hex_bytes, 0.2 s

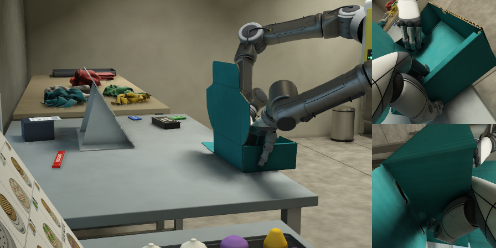R 140 382 1654, -69 69 -21, 20 -9 -98, 0, tips 19 50 130, 24 64 134, 6 62 133, -11 63 131. L 215 373 1430, -16 99 -4, 27 0 -96, 18, tips 17 -39 131, 25 -73 135, 6 -73 135, -12 -71 131. Base. Camera 1182, 0 18 98, 100 0 0

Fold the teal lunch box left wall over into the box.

800800800800800800FFF800800800800800800800800800800800800800800800800800800FFF8097D97F47FB8117FC80280C7FC800800800800800800
